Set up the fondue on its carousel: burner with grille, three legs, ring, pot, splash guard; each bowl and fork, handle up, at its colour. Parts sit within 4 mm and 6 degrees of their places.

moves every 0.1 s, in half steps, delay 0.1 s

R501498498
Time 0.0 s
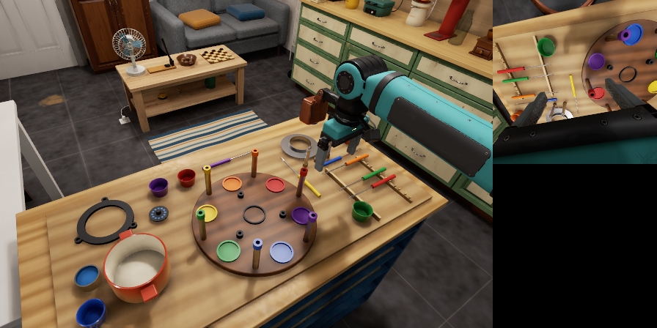C543 R563632393500600500417500444110

R488498492500498500500
R468498484500496500500
R436496470500494500500
R410496458500492500500
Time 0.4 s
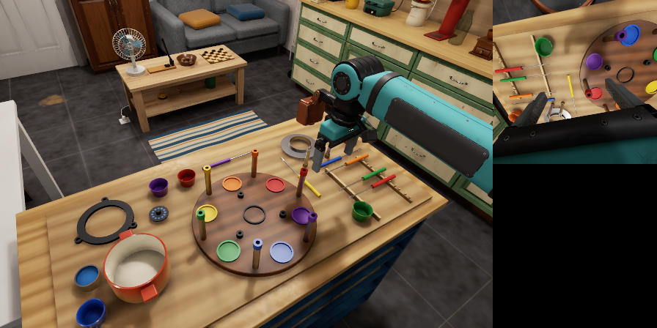C543 R558632391500600500419500442110

R390496450500490500500
R382496447500488500500
R378496445499486502500
R378496445499486502500
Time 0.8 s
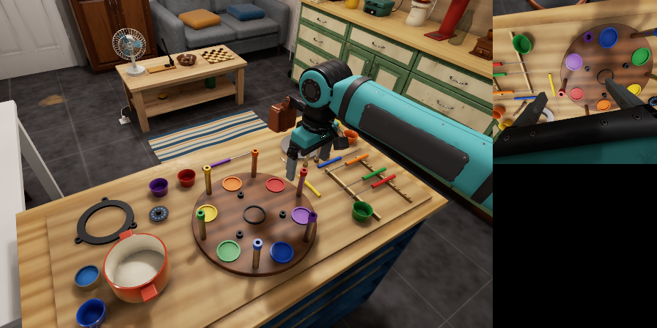C543 R538632382501600500423501436110

R378496445499486502500
R378496445499486502496
R378496445499486502500
R378498445499486502500
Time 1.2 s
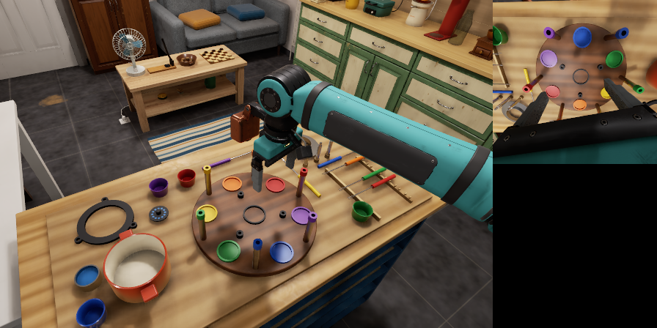C543 R516631373501600500429501430106

R378498445499486502500
R378498445499486502495
R380498446499486502500
R380498446499484502495
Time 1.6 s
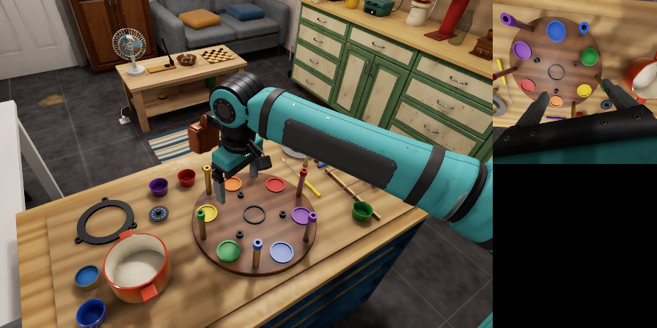C543 R494631364501600500435501424101

R380500446499484502500
R380500446501484503495
R380502446501484503500
R380502446500482500495
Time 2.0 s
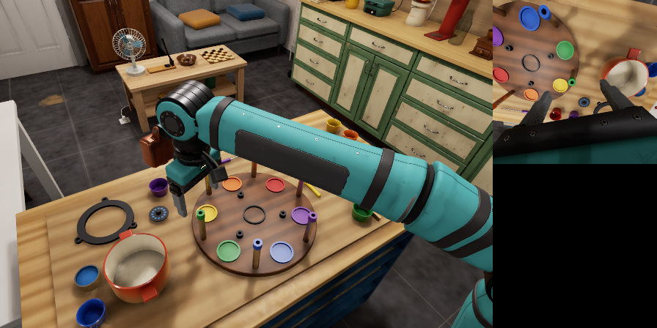C543 R472632355500600501443501418091

R381510449500480500500
R382518450499480502496
R386530452499480502500
R387540453499480502500
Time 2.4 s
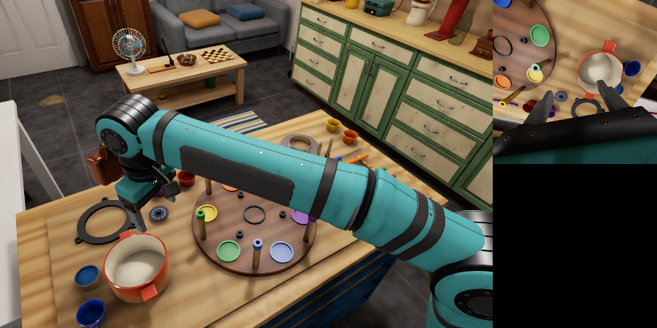C543 R451635346500600501453501412082

R390552457500478500500
R396562458499478502497
R401570462499478502500
R404576464499480502500
